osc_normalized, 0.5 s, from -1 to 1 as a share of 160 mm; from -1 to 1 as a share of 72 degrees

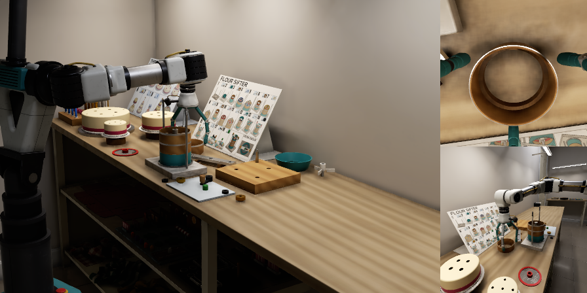R 678 -120 41, 0 0 -100, 85 52 0, 125, tips 0 -68 199, 60 34 199, -60 34 200. Base. Camera -1084 -1694 674, 75 60 -26, 63 -78 0

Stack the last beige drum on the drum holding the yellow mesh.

[0.003, 0.000, -0.007, 0.000, 0.000, 0.000, -0.23, 0.000, 0.066, 0.000, -0.057, -0.032, -0.003, 0.052, -0.030, 0.000, 0.000, 0.000, 0.000]
